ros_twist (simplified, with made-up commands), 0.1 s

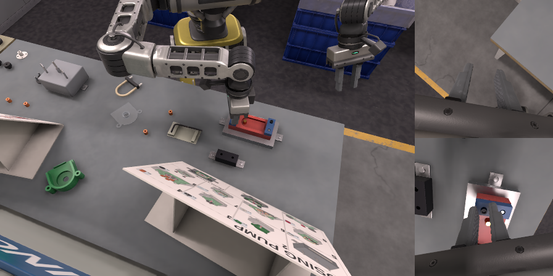R 431 -4 66, 0 0 -100, -100 9 0, 17. L 396 345 101, 40 14 -90, 0 -99 -16, 34. Base. Camera 838 -137 673, -50 6 -86, 16 99 -2

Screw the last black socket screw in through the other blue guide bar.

right_twist: {linear: {x: 0.000, y: 0.000, z: 0.000}, angular: {x: 0.00, y: 0.00, z: 0.26}}
right_gripper: {position: 0.024}
left_twist: {linear: {x: 0.000, y: 0.000, z: 0.000}, angular: {x: 0.00, y: 0.00, z: 0.00}}
left_gripper: {position: 0.034}
cmd_vel: {linear: {x: 0.000, y: 0.000}, angular: {z: 0.00}}
